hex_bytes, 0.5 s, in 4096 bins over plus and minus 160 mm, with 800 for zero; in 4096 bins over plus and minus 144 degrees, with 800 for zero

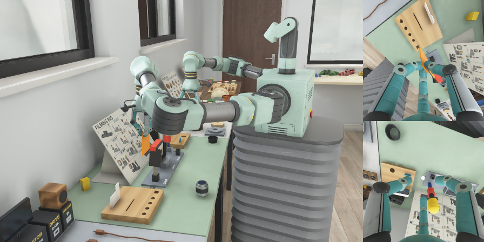R 44 418 1567, 0 100 0, -46 0 -89, 55, tips 0 -35 146, 31 18 147, -31 18 146. L -147 389 1098, -6 100 3, -97 -6 22, 0, tips 0 10 146, 5 -4 146, -5 -4 146. Base. Camera 670, -1 30 95, 100 2 0

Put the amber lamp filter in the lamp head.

7FE7F78028008008009B680080080080080080080080080036366E7FE7D47F17FAF2D800800800800800800800800800800800800
